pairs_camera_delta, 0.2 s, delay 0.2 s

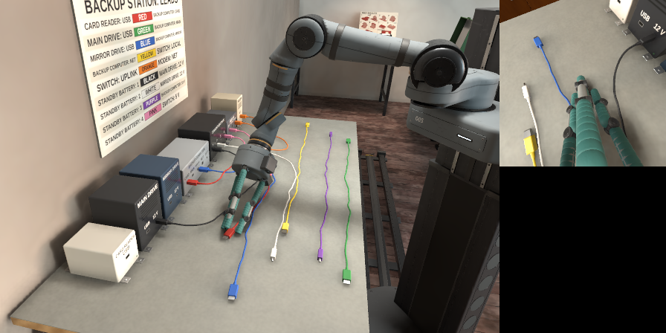R -45 142 891, -32 90 -31, -92 -37 -12, 30. Base. Camera 552, 1 -89 -45

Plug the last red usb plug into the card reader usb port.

position x=-1 y=+3 z=+2 rotation rx=+0.4 ry=+0.0 rz=-0.1 grip=-30 | base forward=+0 left=+0 turn_left=+0.0
